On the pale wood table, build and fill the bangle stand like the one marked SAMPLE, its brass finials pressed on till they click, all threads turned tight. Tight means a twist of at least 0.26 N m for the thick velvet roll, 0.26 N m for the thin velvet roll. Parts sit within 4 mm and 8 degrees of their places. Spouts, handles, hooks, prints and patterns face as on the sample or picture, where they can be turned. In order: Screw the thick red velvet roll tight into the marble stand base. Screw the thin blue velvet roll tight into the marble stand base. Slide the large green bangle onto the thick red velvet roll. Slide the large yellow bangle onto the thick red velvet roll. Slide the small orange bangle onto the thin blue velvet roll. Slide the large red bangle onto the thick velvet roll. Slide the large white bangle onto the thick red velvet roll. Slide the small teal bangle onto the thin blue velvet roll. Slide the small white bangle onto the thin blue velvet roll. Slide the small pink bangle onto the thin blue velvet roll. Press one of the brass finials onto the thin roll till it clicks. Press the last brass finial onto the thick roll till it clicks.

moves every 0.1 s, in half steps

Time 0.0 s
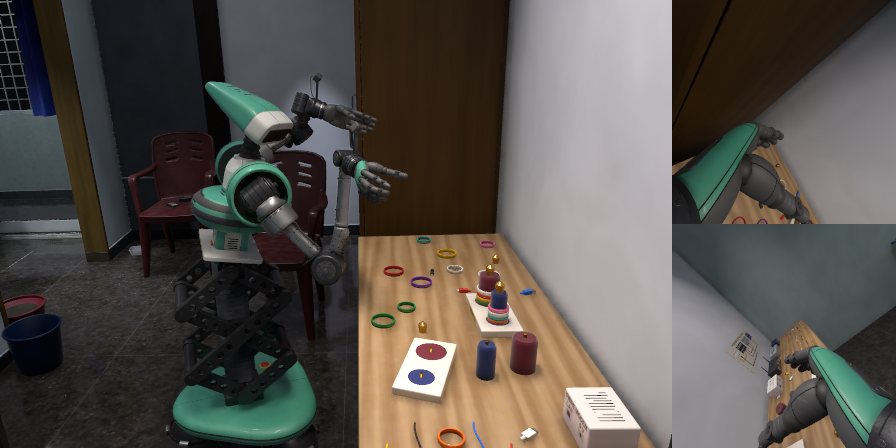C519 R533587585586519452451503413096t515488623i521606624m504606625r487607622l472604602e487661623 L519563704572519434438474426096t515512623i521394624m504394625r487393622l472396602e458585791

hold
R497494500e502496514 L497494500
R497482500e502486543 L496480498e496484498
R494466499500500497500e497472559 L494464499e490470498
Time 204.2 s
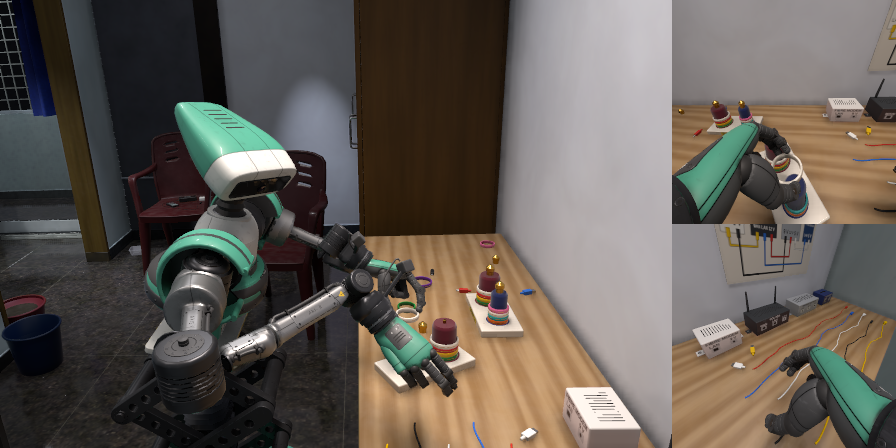C519 R539647463545586522544500410065t514507624i524586626m507587625r490540566l479539559e440612421 L532644518526583451407509465045t516483624i523426625m506421626r490459560l479460555e498646609

L494528484498504501500t500490499r500499498l500499498
L496518495
Lt500493499r500499497
Lt500495499i500499500m500506498
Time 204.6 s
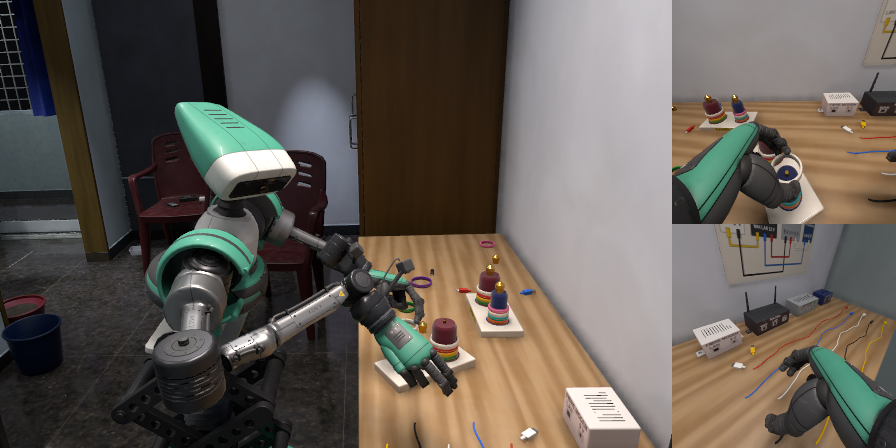C519 R539647463545586522544499410065t514507624i524586626m507587625r490540566l479539559e440612421 L532648516525583450406508467043t516482624i523428625m506420626r490458558l478459553e498647609

Lt499497499i500498500r500501500
L500500500t499498500m501505499r500501502l500500501
L500506500t499496500r500501503l500501502
L497514500t500491499i500501500m500506499r500500502
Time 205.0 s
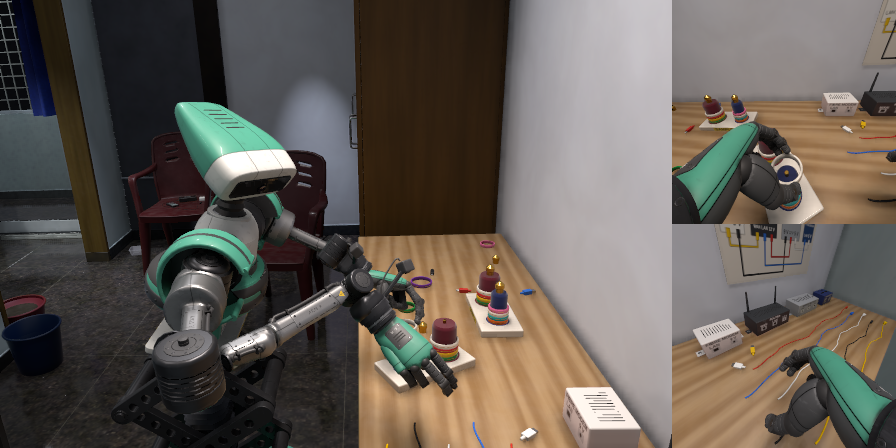C519 R539647463545586522544499410065t514507624i524586626m507587625r490540566l479539559e440612421 L532649516525583450406508467045t516484625i523426625m507421626r490459559l478460554e497647609

L497524500t501488499i500503500m500507499r500499499l501500499
L497530500t501489499i500502500r500499497
L498538501t500492499
L500544500t499495499i500499500m500506498l500499499
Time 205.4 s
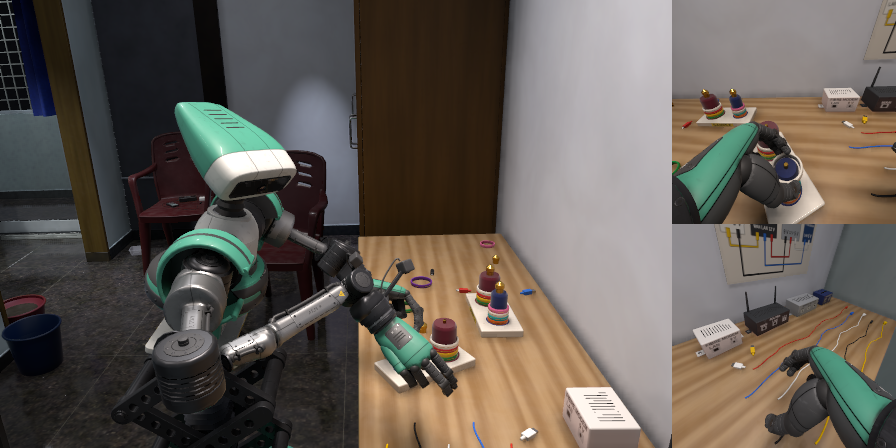C519 R539647463545586522544499410065t514507624i524586626m507587625r490540566l479539559e440612421 L531655516525583450406508467043t517482625i524428625m507420626r490458558l479460553e495650611

L500546500t499496500r499500500e492512512
L500542500t499497500i500499500m500505499r500501502l500500501e493508511
L498536501i499502499l500501502
L497528500t500494499i499503499
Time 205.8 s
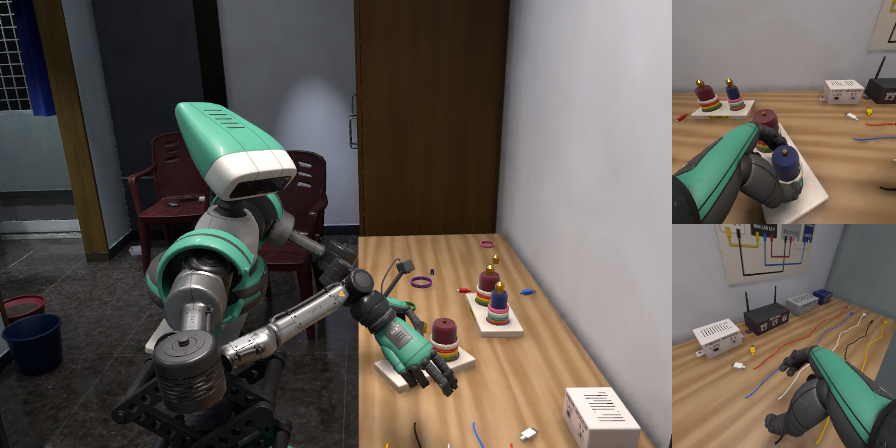C519 R539647463545586522544499410065t514507624i524586626m507587625r490540566l479539559e440612421 L532664516525583450406508467046t516483625i524425625m507421626r490459559l478459553e494652613

L497520500
L497514500t500492499i500504500m500506499
L498508501t500491499i500505500m499507499r500499498l500499499
Lt501490498m499508498l501499498
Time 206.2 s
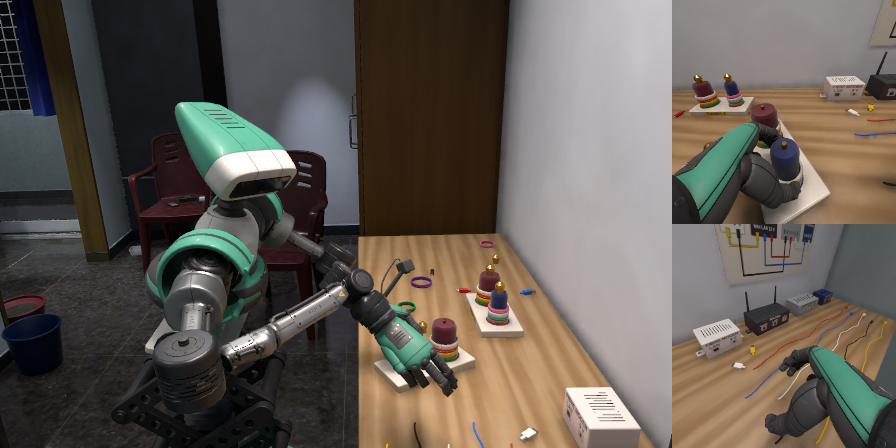C519 R539647463545586522544499410065t514507624i524586626m507587625r490540566l479539559e440612421 L532667516525583450406508467044t516482625i524425625m506421626r490459559l478460554e493654614

Lr500499498
Lt500493499i499502500m500507498r499499498l500499498
Lt499495500
R502498499 Lt499496500m501505499r499500500l501500500
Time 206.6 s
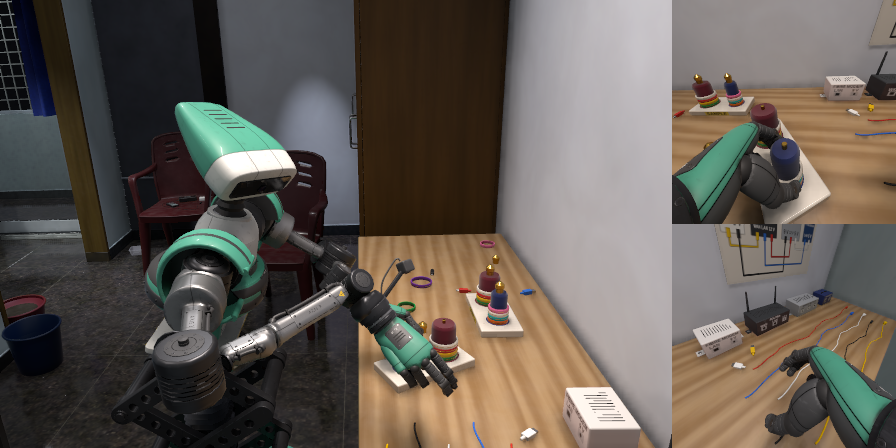C519 R539647463545586522544499410065t514507624i524586626m507587625r490540566l479539559e440612421 L532667516525583450406508467044t517482624i524426625m506421625r490457557l478458551e492654614

R507490489500502500500 Lt500498500i500501500m500501500r501500501l501501501
R514482476500504500500 L498496501t500499500i501500500m500499501
R524470460500508500500 L496488508t500500499i500499499m499498500
R533462446500512500500 L494476518t500501500i500498500m500498500
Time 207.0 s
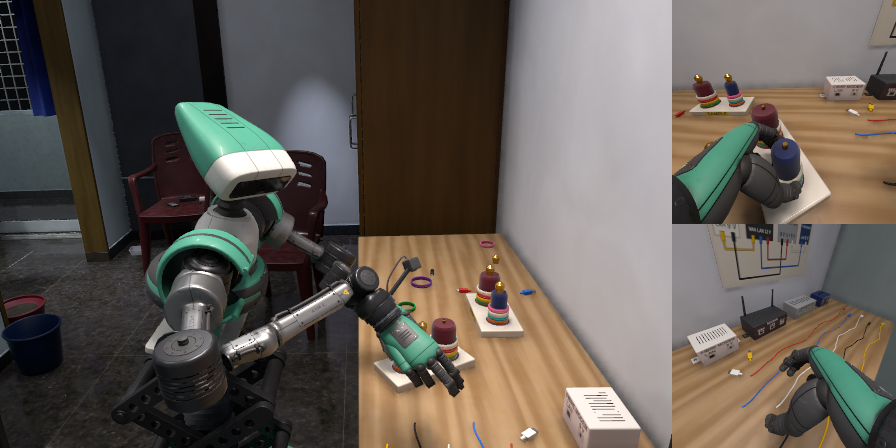C519 R542643458546586520541500409065t514507624i524586626m507587625r490540566l479539559e441612421 L531666516525583450406508467046t517483625i524425626m506419626r491457558l479459552e493654614

R541454434500514500500 L489464527t500502500i500498500m500498500
R545450429500516500500 L487460532t500506500i500493500m500495500r500501501l500500501
R541456434500514500500 L491456523t499510500i500488500m500492500r499502504l500501502e510482512
R535468445500510500500 L496452514i500491500m500495499r499500504l501502503
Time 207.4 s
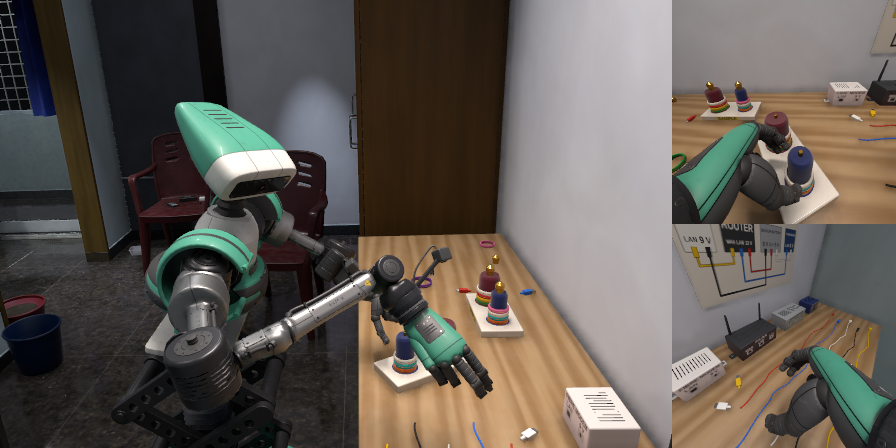C519 R551634444547587516532500405065t514507624i524586626m507587625r490540566l479539559e446612422 L529658522525583449406508467058t517488624i524417625m506414626r491458559l479460553e493652618

R524482460499508498500 L499438506m501499499r499500504l500501505
R515494474 L498424501t499502500r500499503
R507500486 L500408500i499500500r500500502e527462470
R502500496500502500500 L499400498r500500502l500500502e531448469
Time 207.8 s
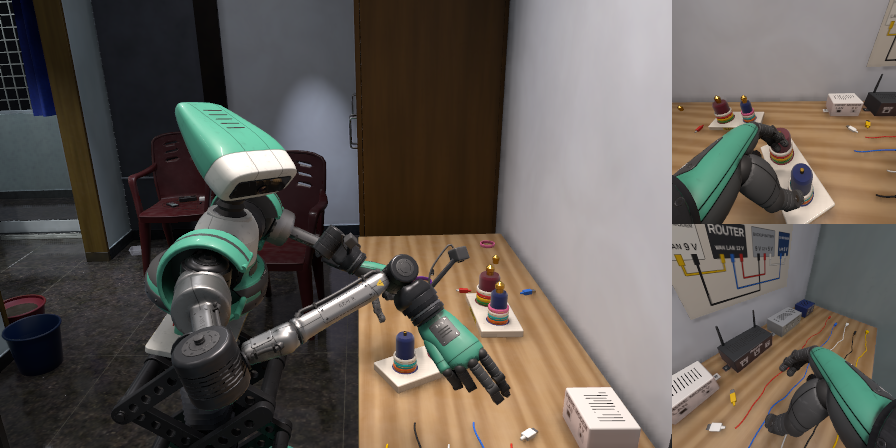C519 R555632438548586514528500404065t514507624i524586626m507587625r490540566l479539559e448612423 L529643523525582449406508467066t515494625i524413626m507413625r490458564l478461558e498646614

L500402500r500501501e536426481
L500410500r500501501e536408493
L500426500r500501501e528414503
L498444501e517432502
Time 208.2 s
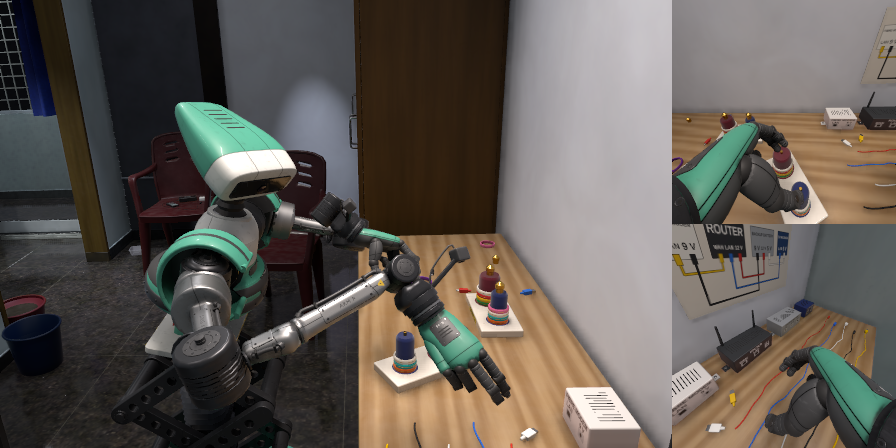C519 R555632438548586514528500404065t514507624i524586626m507587625r490540566l479539559e448612423 L529624522525583450406508467066t515494625i523413625m507413625r490459565l478461559e505629612

L498468501r500501501e508462501
hold
hold
hold
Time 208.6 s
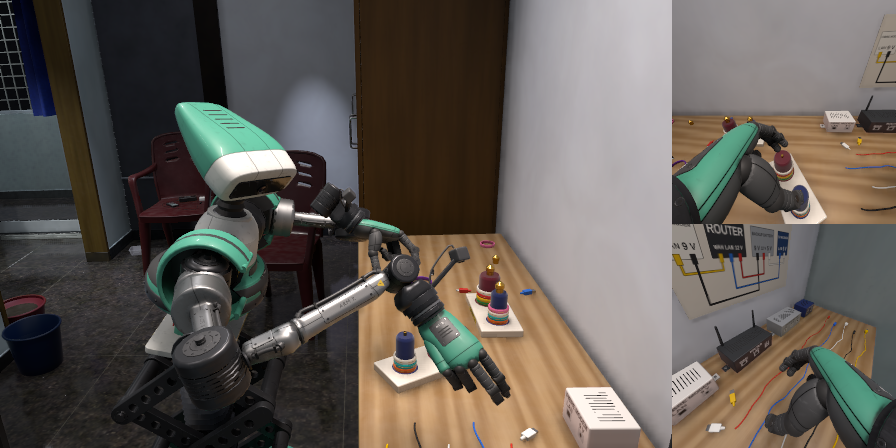C519 R555632438548586514528500404065t514507624i524586626m507587625r490540566l479539559e448612423 L529620522525583450406508467066t515494625i523413625m507413625r490460566l478461559e506624612

hold
hold
hold
R500498500
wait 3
L504498502
L522494508498498501500
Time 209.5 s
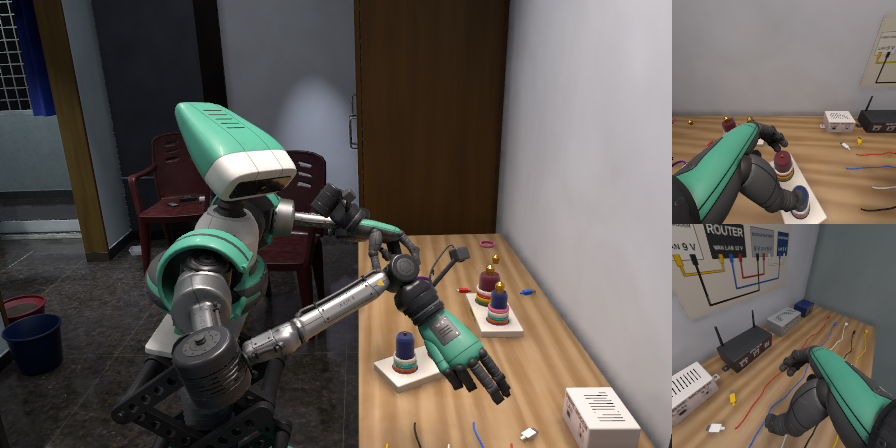C519 R555632438548586514528500404065t514507624i524586626m507587625r490540566l479539559e449612423 L529620523525583449406508467066t515494625i523413625m507413625r490460566l478461559e506624612

L555488519494494502500e496512514
L594482541488490505500e491526526
L634480573485486504500e485534538
L666486612483480501500e480540548
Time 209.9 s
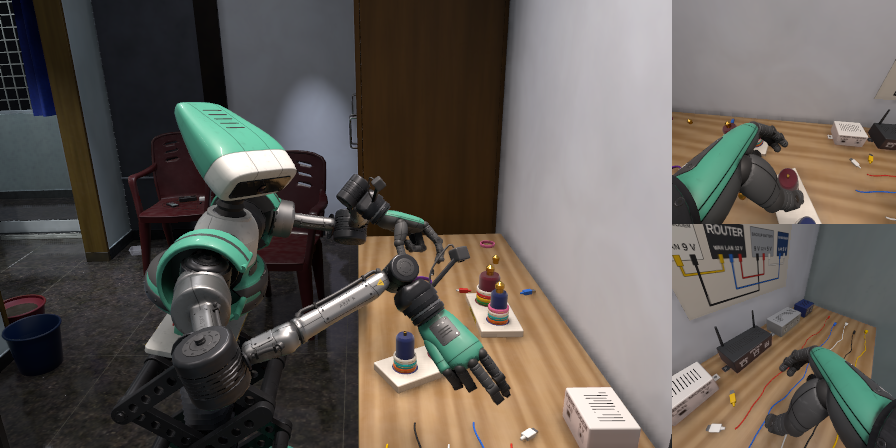C519 R555632438548586514528500404065t514507624i524586626m507587625r490540566l479539559e448612423 L547617531526580446408503460066t515494625i523413626m507413625r490460566l478461559e504629617

L687500659484474500500e474546556
L694522711487468497500e466548562
L682546759493464495500e457546567
L652570798499462496500e453544568
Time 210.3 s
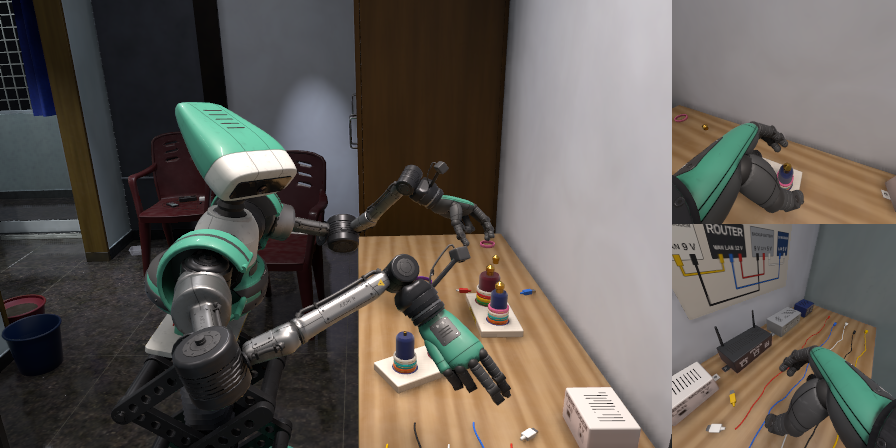C519 R555632438548586514528500404065t514507624i524586626m507587625r490540566l479539559e448612423 L587621572537575445418499442066t515494625i523413626m507413625r490460566l478461559e497638629

L611586817506462498500e450538565
L568598816512462498500e449532561
L528596792516466500500e451526554
L496586754517470502500e456520544
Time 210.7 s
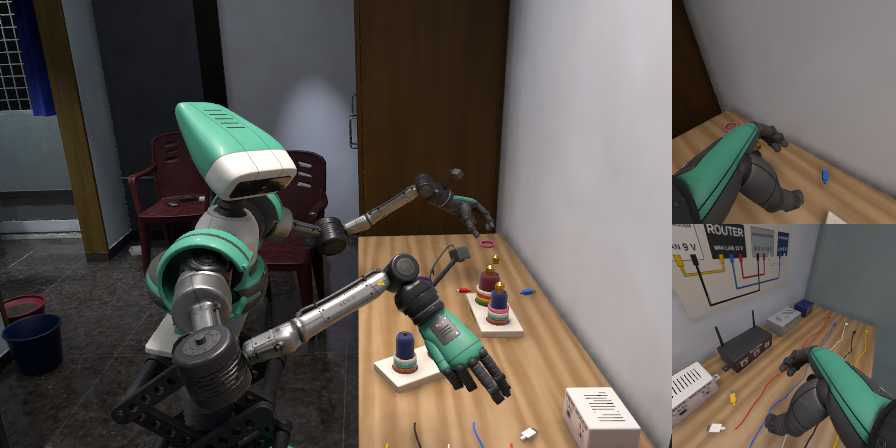C519 R555632438548586514528500404065t514507624i524586626m507587625r490540566l479539559e448612423 L603640637549578461435503424066t515494625i523413626m507413625r490460566l478461559e487644642

L479568700517476502500e463514534
R499498498 L478546639513482500500e472508523
L485526575508490501500e485506513
L493510526
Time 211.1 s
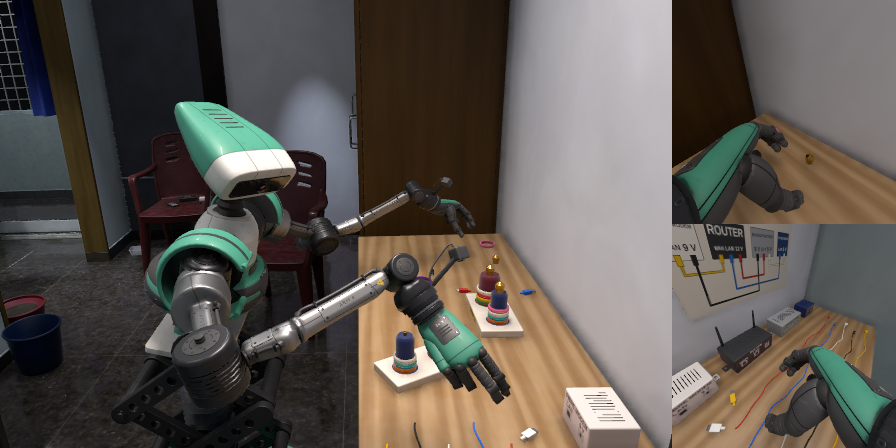C519 R555631438548586514528500404065t514507624i524586626m507587625r490540566l479539559e448612423 L599651669552581474444508417066t515494625i523413626m507413625r490460566l478461559e482646647

hold
hold
hold
hold
hold
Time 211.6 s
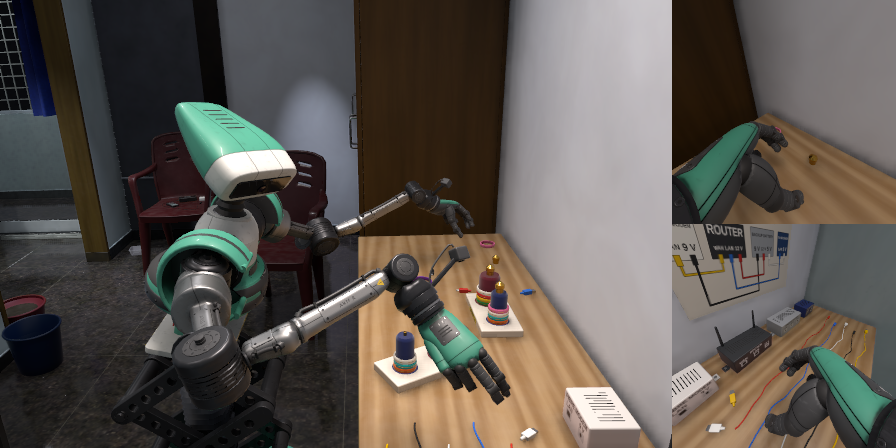C519 R555632438548586514528500404065t514507624i524586626m507587625r490540566l479539559e448612423 L599652670552582474445509417066t515494625i523413626m507413625r490460566l478461559e482646648

B502504500
B507515500
B513529500
B518541500
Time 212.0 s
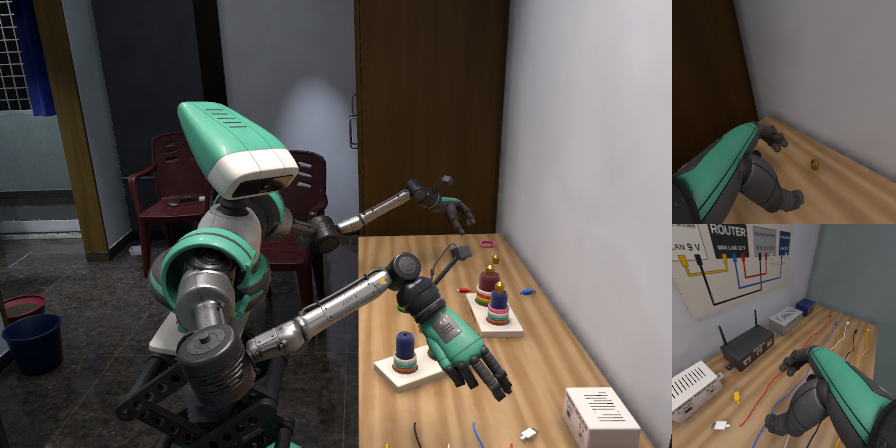C519 R557632442549586515528501404065t514507624i524586626m507587625r490540566l479539559e451612429 L601650674552582475445510417066t515494625i523413626m507413625r490460566l478461559e484646653

B521550501
B524555501
B525556500
B523553500
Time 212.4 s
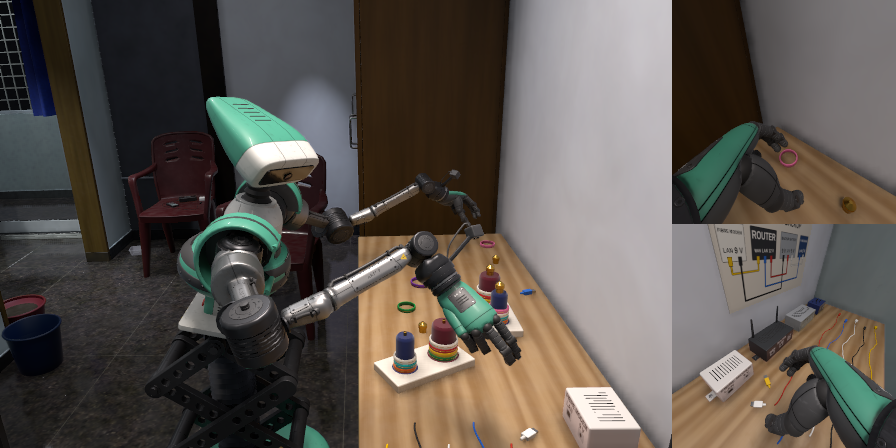C519 R569631466548586514528500404065t514507624i524586626m507587625r490540566l479539559e462612451 L612652698552582475445509417066t515494625i523413626m507413625r490460566l478461559e495646675

B520547500
B516537500
B511525500
B505511500
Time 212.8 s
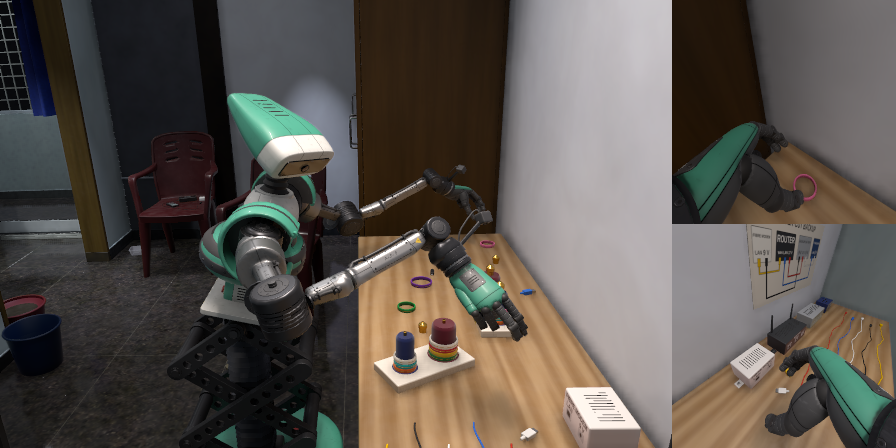C519 R577631483548587514528500404065t514507624i524586626m507587625r490540566l479539559e470612467 L621653714552582474445508417066t515494625i523413626m507413625r490460566l478461559e503646691

hold
hold
hold
hold
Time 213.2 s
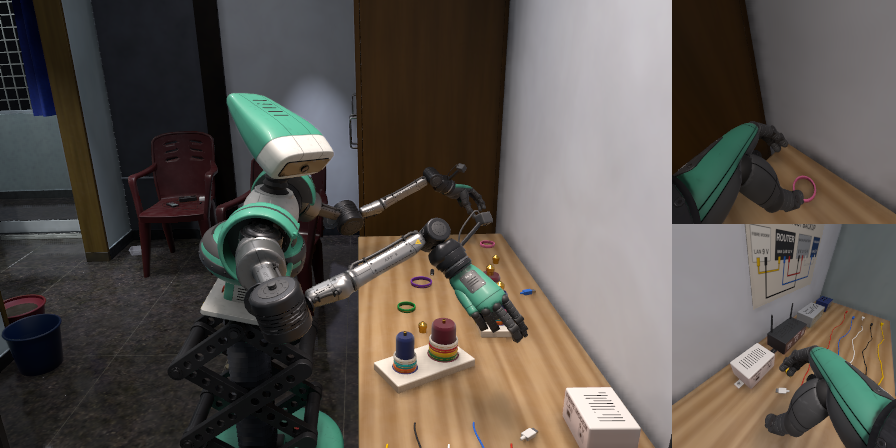C519 R576632481548586514528500404065t514507624i524586626m507587625r490540566l479539559e470612467 L620651713552582475445509417066t515494625i523413626m507413625r490460566l478461559e503646691

hold
hold
hold
hold
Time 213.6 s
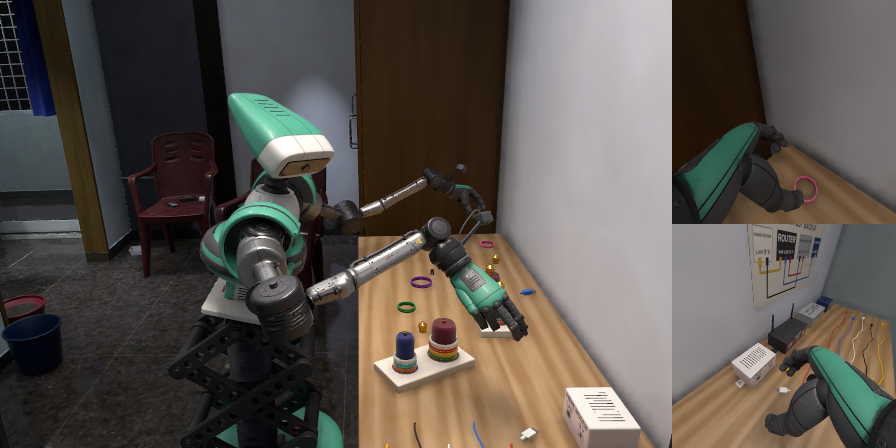C519 R577632482548586514528500404065t514507624i524586626m507587625r490540566l479539559e470612467 L620652714552582475445509417066t515494625i523413626m507413625r490460566l478461559e503646692

hold
hold
L497512503
L494528502
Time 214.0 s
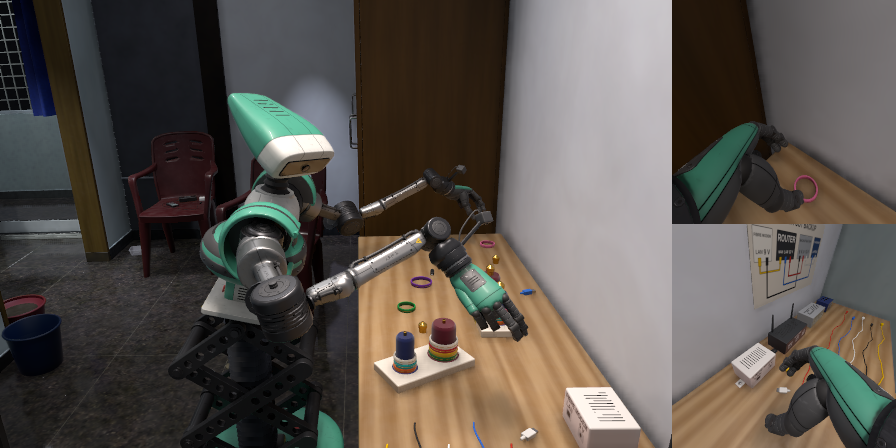C519 R577632482548586514528500404065t514507624i524586626m507587625r490540566l479539559e470612467 L620654714552582475445509417066t515494625i523413626m507413625r490460566l478461559e503647692

L493544501
L496550501
L500544500
L503530497
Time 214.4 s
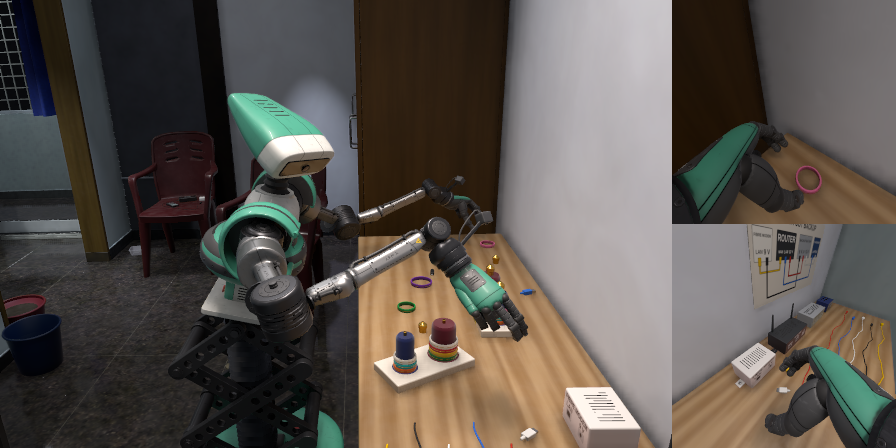C519 R577632482548586514528500404065t514507624i524586626m507587625r490540566l479539559e470612467 L620663714552582474445509417066t515494625i523413626m507413625r490460566l478461559e500650691

L505514496
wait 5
L498498501
hold
hold
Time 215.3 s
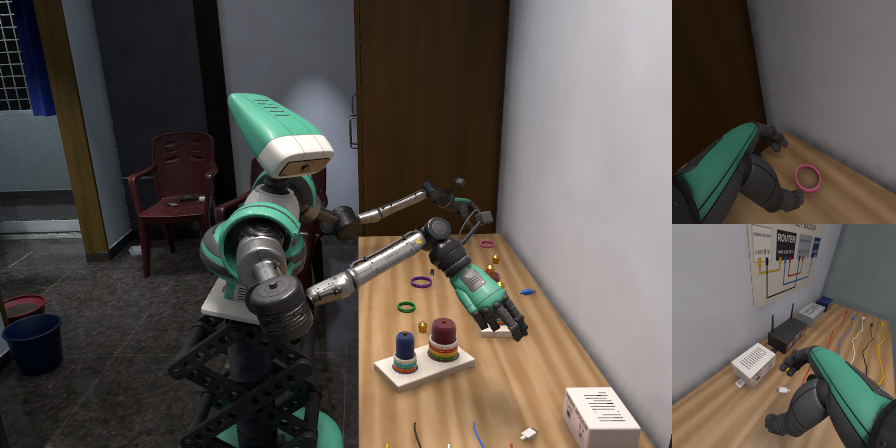C519 R577632482548586514528500404065t514507624i524586626m507587625r490540566l479539559e470612467 L620664714552582475445509417066t515494625i523413626m507413625r490460566l478461559e500651691

hold
L503506495
L508514491
L514526488
L518532487
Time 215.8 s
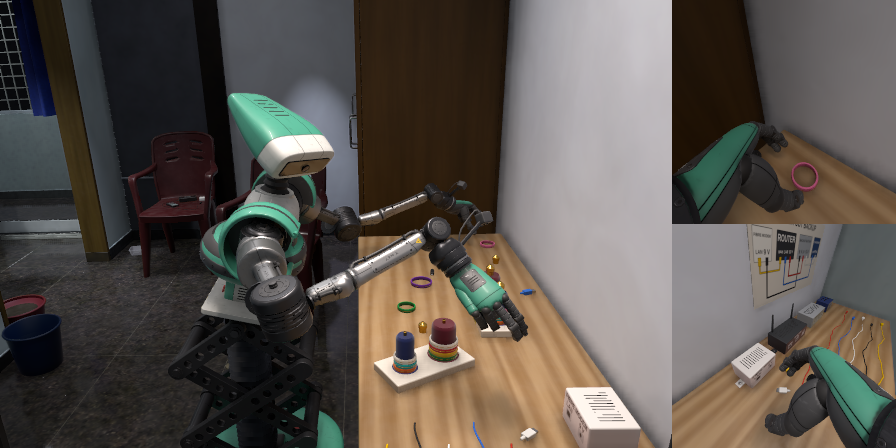C519 R577632482548586514528500404065t514507624i524586626m507587625r490540566l479539559e470612467 L622667712552582475445509417066t515494625i523413626m507413625r490460566l478461559e501651689

L523540484
L524542485
L523538486
L521530491
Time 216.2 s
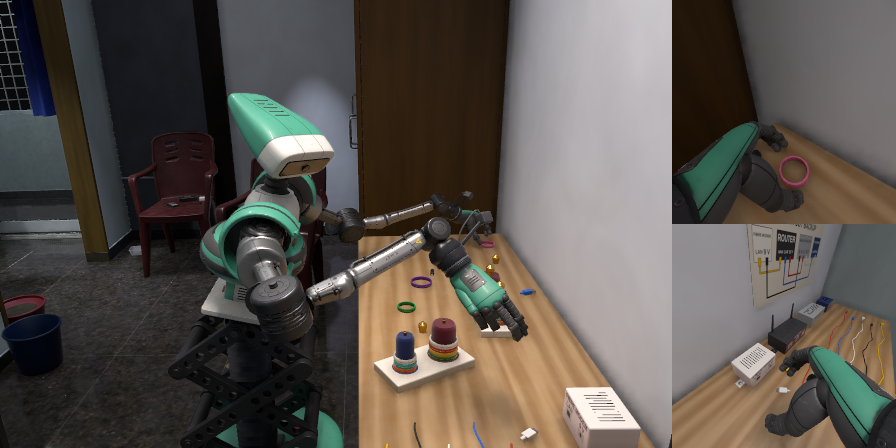C519 R577632482548586514528500404065t514507624i524586626m507587625r490540566l479539559e470612467 L627675709552582474445509417066t515494625i523413626m507413625r490460566l478461559e505651685

L515524493
L509516495
hold
L502504499498500501500
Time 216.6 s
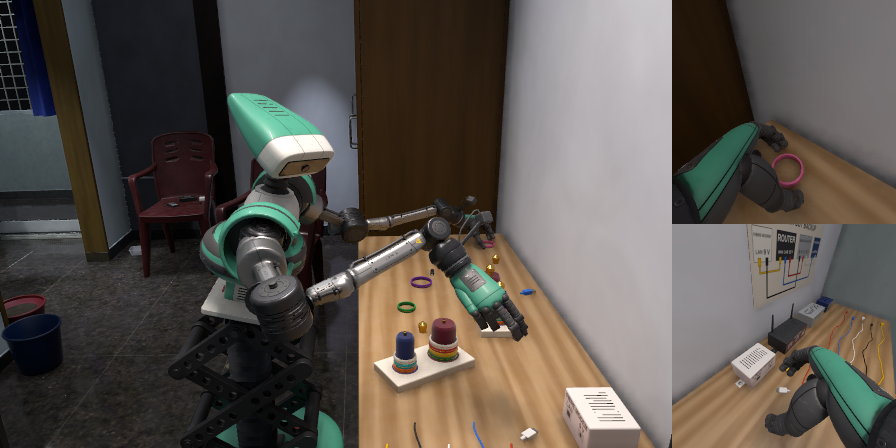C519 R577632482548586514528500404065t514507624i524586626m507587625r490540566l479539559e470612467 L629679708552582474445509417066t516494625i523413626m507413625r490460566l478461559e507650683

hold
hold
Lt499498500i500502500m500503500
Lt499492500i500508500m500508500
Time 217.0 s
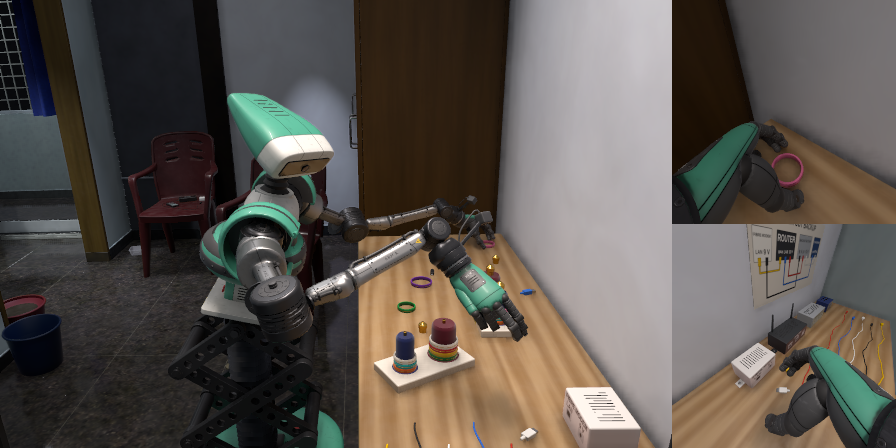C519 R577632482548586514528500404065t514507624i524586626m507587625r490540566l479539559e470612467 L629679708551582474445508417064t516493625i523414626m507414625r490460566l478461559e507650683

Lt499493500
Lt499495500i500501500m500501500r500500499
Lt499490499i500503499m500503499r500500497l501500498
Lt500487498i500504499m500505499
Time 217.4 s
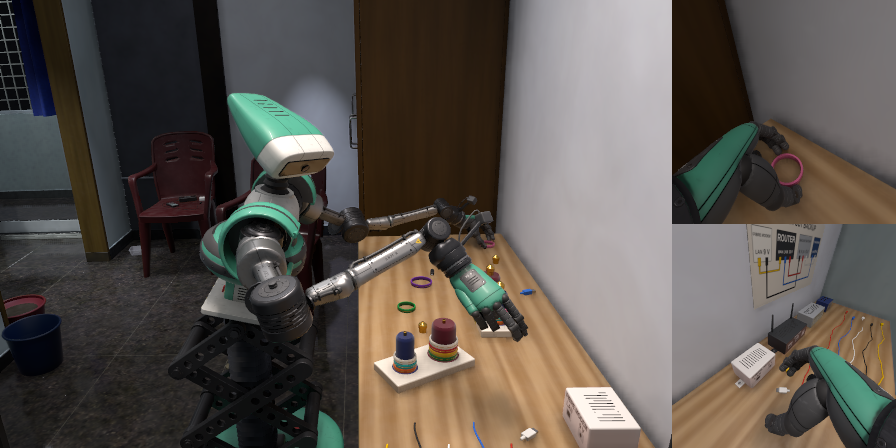C519 R577632482548586514528500404065t514507624i524586626m507587625r490540566l479539559e470612467 L629679708551582474445508417050t516485624i523420625m507420625r490460564l479461558e507650683

Lt499488499r500500497l501499497
Lt499490499i500505500m500507500r500500497
Li500504500m499508499l501500498
Li500504500m499509499r500500497l500500498
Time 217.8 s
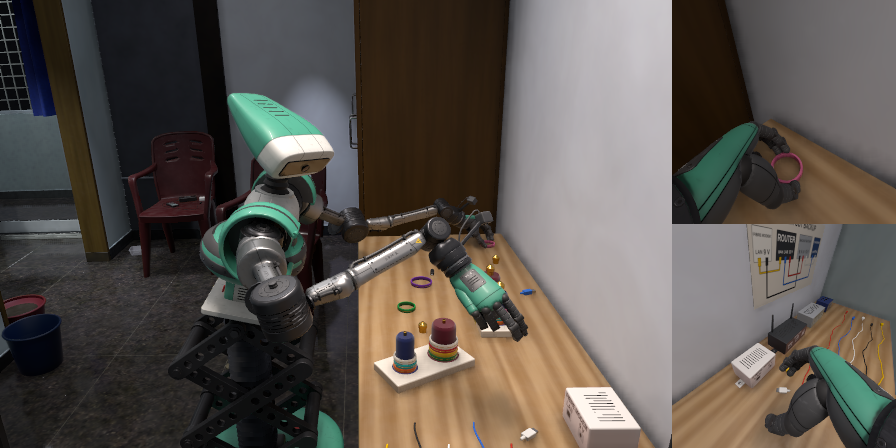C519 R577632482548586514528500404065t514507624i524586626m507587625r490540566l479539559e470612467 L629679708551582474445508417044t516482624i523426625m506420625r490460561l479460556e507650683

L500498500t500491499i500503500m500510498l500500498
L498486501t500490499r500499497l500500498
L499468498m500510498r500499497l500499498
L493448488500504500500
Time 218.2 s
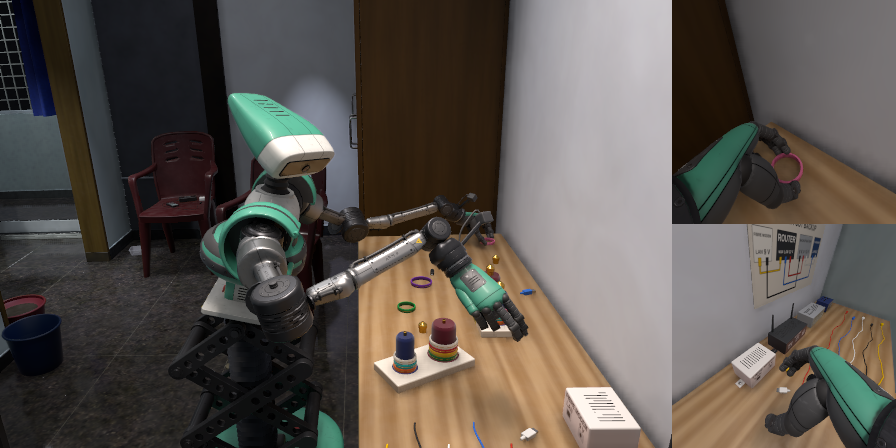C519 R577632482548586514528500404065t514507624i524586626m507587625r490540566l479539559e470612467 L629675708551582474445508417043t516482624i523428625m506420625r490459558l479460553e507650683

L484436472500508500500t500491499m500509499r500499498l500499498
L473434449500510500500t500492499m500508499
L464440431500514500500t499493499i500499500r500499499l500499499e473518515
L458448418500516500500t499494499m500507499r499498500e470520514
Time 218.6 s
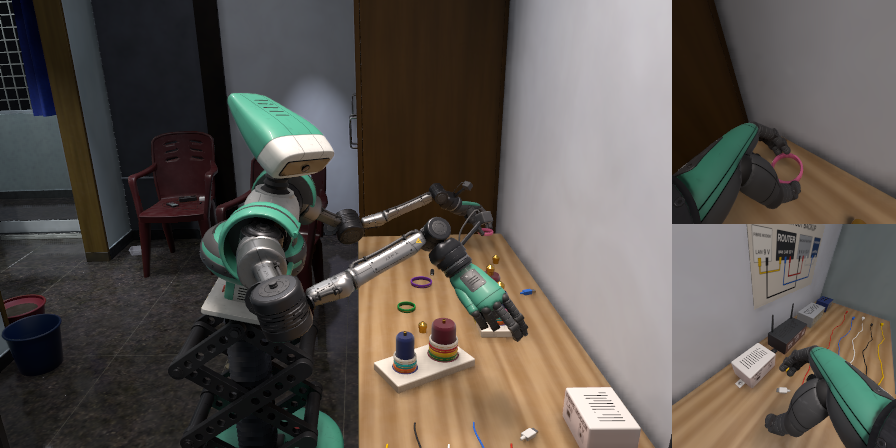C519 R577632482548586514528500404065t514507624i524586626m507587625r490540566l479539559e470612467 L623662696549582470438509422044t516482624i523427625m506420626r490458556l478458551e503652686

L455454412499516498500t499495499r499499500
L454460408498518501500i500499500r500500501l501501501
L453464406498518501500t500494499
L452468405498520501500t500492499i500501500m500507498r500500501
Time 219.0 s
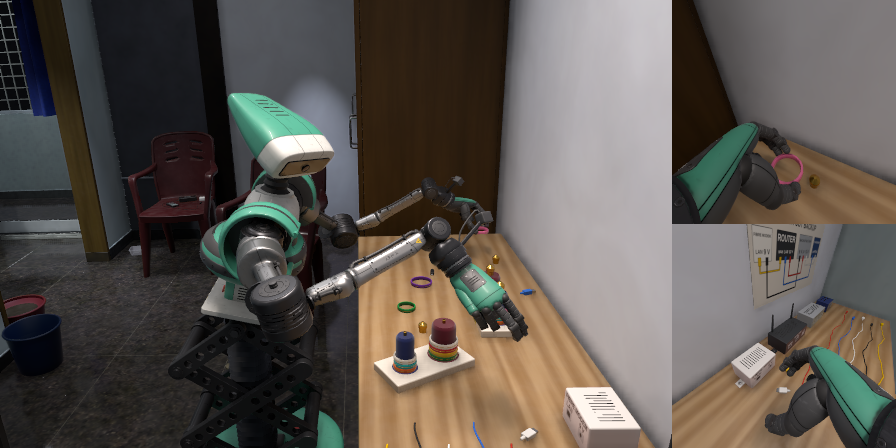C519 R577632482548586514528500404065t514507624i524586626m507587625r490540566l479539559e470612467 L613654677546582465430509429045t516483624i523426625m506421626r490458557l479459552e498656687

L452472405498520501500t500490499m500508498r500499500
L452472405500520500500t500489499i500502500r500499499l500499499
L451474403500520500500m500509498
L452476402498520501500t500490499m500508498e498508494
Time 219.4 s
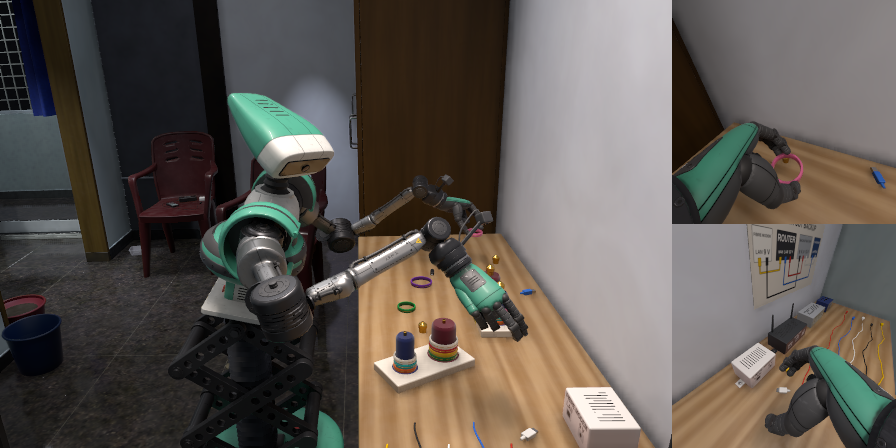C519 R577632482548586514528500404065t514507624i524586626m507587625r490540566l479539559e470612467 L603648657541582459421509440043t516483625i523428625m506421626r490457557l478458551e496660685

L452478402498522501500t500492499
L452480402498522501500t500494499i500499500m500507499
L451482403500522500500t500495499i500498500r500500501l500500501
L452482405500522500500t499495499m500506499l500501502
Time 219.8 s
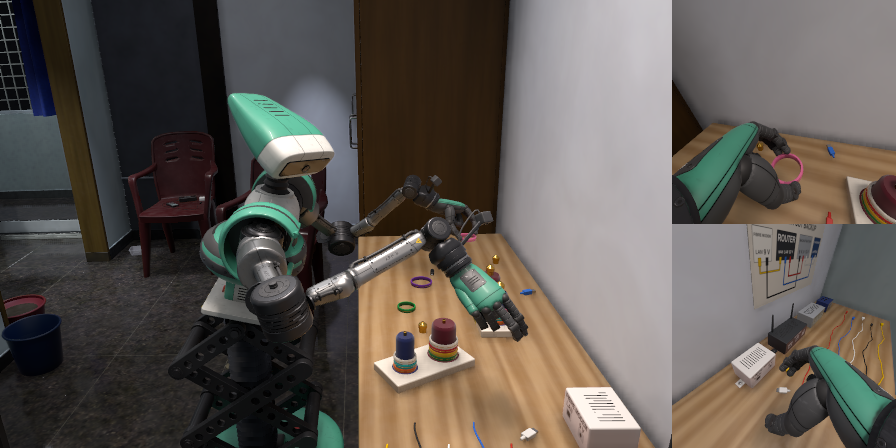C519 R577632482548586514528500404065t514507624i524586626m507587625r490540566l479539559e470612467 L592644636534582453412509453044t516483624i523427625m506421626r490457557l478458552e497661682

L451484403498522501500r500501502
L452484402498520501500t500492499i500501500m500507498
L452484405500520500500t500489499i500502500m500508498r499500500l501500499
L452486405500522500500t500488499m500509498r499499498
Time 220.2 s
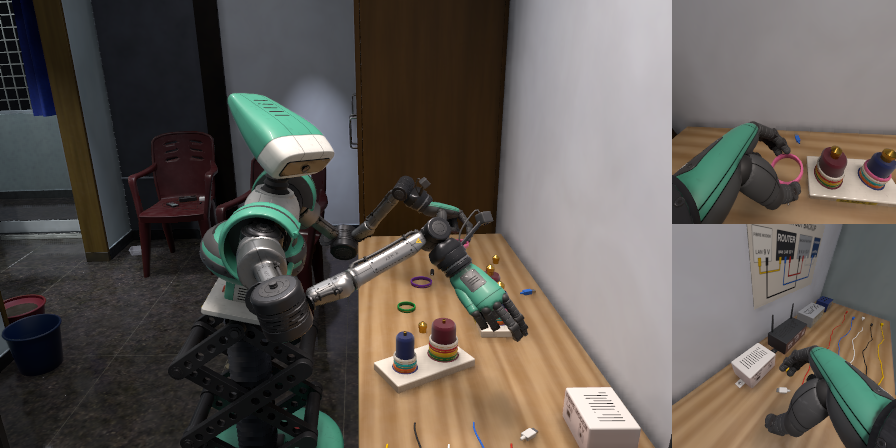C519 R577632482548586514528500404065t514507624i524586626m507587625r490540566l479539559e470612467 L582641616527582449406509466044t516483624i523428625m506421625r490458558l478459553e500663676

L452488405500522500500l500499498
L451488403500522500500t500491499m500508498e520498465
L452488402498522501500t500493499i500499500e520496462
L452490402498522501500t500495499i500498500m500507498l501500501
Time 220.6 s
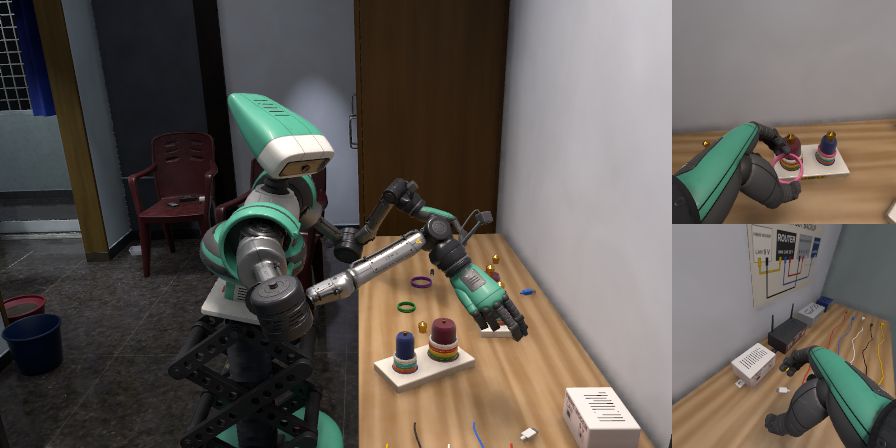C519 R577632482548586514528500404065t514507624i524586626m507587625r490540566l479539559e470612467 L572638595518582445402509481044t516483625i523428625m506421625r490457557l478458551e504662668

L451492403500520500500t499496499m500506499r500501501l501501502
L451494403500520500500i500498500r500501502
L452494402500520500500t500492499i500501500m500507499r500501502e525486461
L452496402498520501500t500488499i500503500m500509498r500499500e531472474
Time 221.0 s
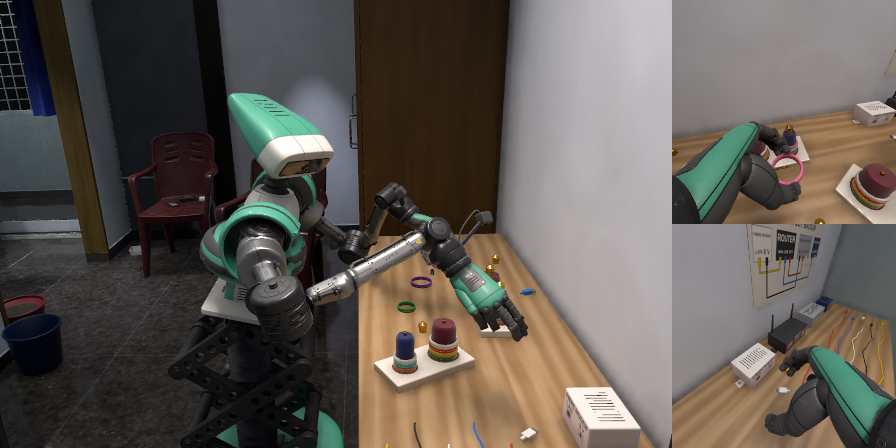C519 R577632482548586514528500404065t514507624i524586626m507587625r490540566l479539559e470612467 L561637574510582444400509496045t516484624i523427625m506422625r490458559l478459553e508661658

L452496405498520501500t500487498r500499499l500499499e537460482
L451496403500520500500r500499498e543450485
L451500403500520500500t500490499m500508498l500499498e541444481
L452502405498518501500t500493499i500498500m500508498e529460463
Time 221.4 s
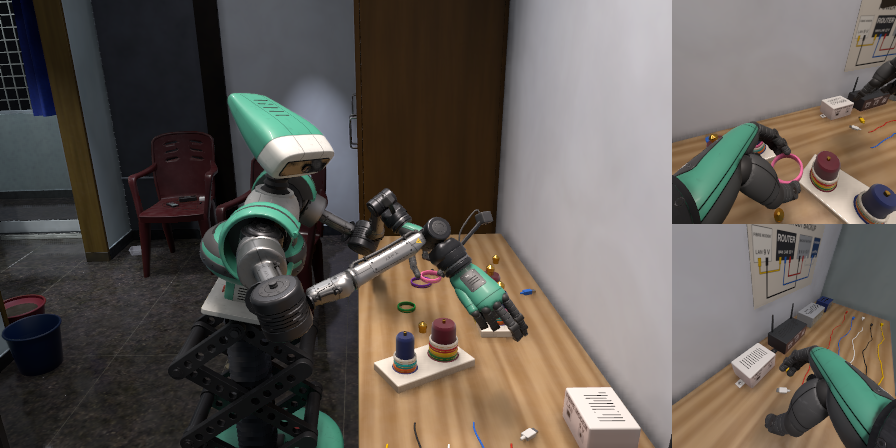C519 R577632482548586514528500404065t514507624i524586626m507587625r490540566l479539559e470612467 L551637553502582443401509510043t516482624i523429625m506421625r490457557l478458552e516651654

L452504405498518501500t500495499m500507498l501500500e514480442
L452508402500516500500t499496500i500497500m500506499r500501501l501501501e505492431
L452510402500516500500r500501502l501501502e500488432
L452514405498516501500t500491499i500501500m500507499e510470447
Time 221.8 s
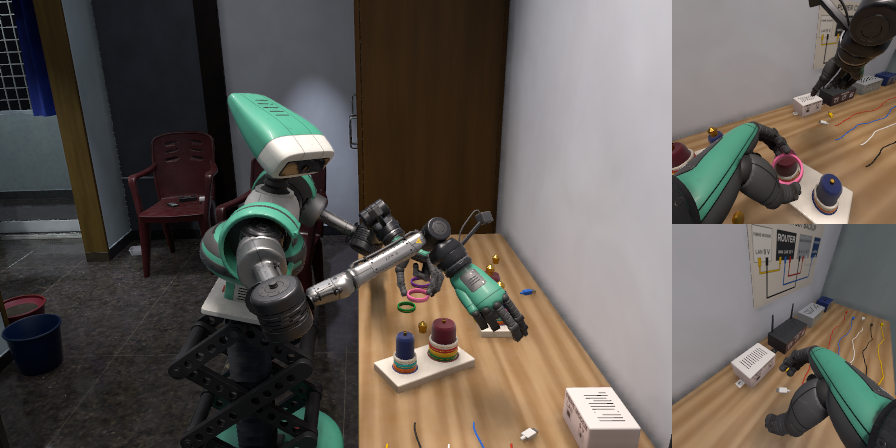C519 R577632482548586514528500404065t514507624i524586626m507587625r490540566l479539559e470612467 L540639532494582443403508522045t516484625i523426625m506421625r490458558l479459553e518648640

L454520411497514500500t500488498i500502500m500508498r500499500e520450462
L461528426499512498500t500489498r500499498l500499499e521448472
L470532442500510500500t500491499e516454479
L483532464498508501500t500493499e512464493
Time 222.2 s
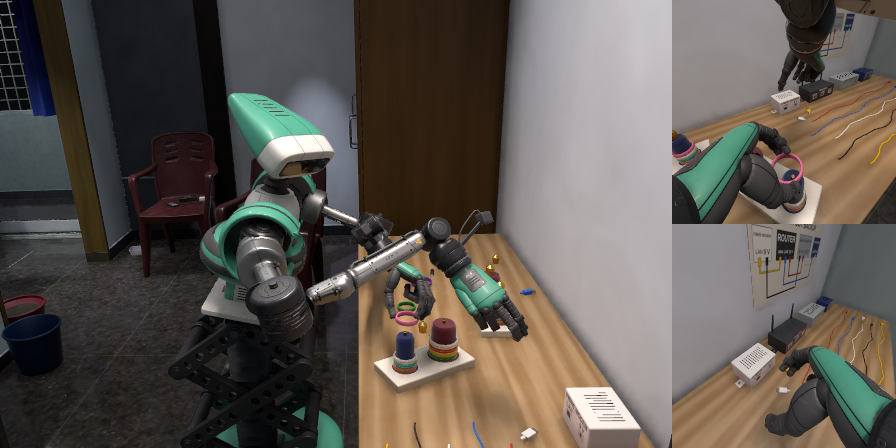C519 R577632482548586514528500404065t514507624i524586626m507587625r490540566l479539559e470612467 L532645517490582444405508530043t516483624i523428625m506421625r490457557l478458552e522638633

L493528482i500499500m500508498e510474502
L499514496t500494499m500507499e507486505
L500504500500500500500r500500501l500501501
Lt500493499m500508499
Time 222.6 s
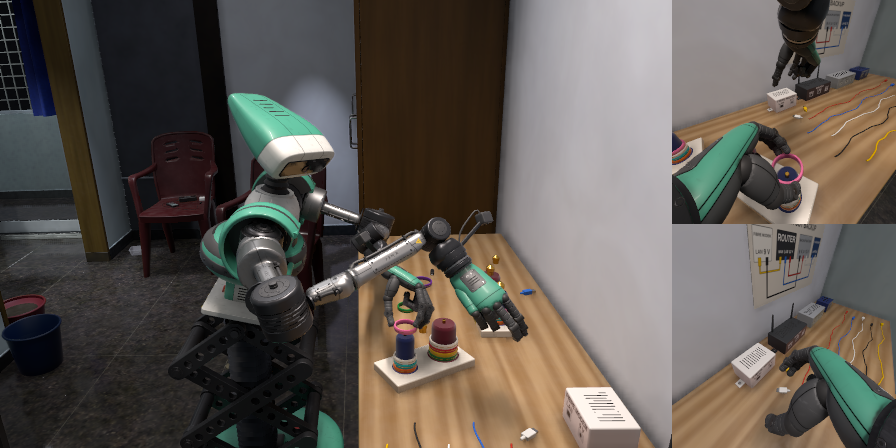C519 R577632482548586514528500404065t514507624i524586626m507587625r490540566l479539559e470612467 L532648516489582444405509531044t516483624i524427625m506421625r490457557l478459552e524634633

Lt500491499i500501500
L498500501r500500499l501500499
L497508503e502498506
L497518505t499492499e503494510
L497528503t499493499i500499500m500507498e505488512
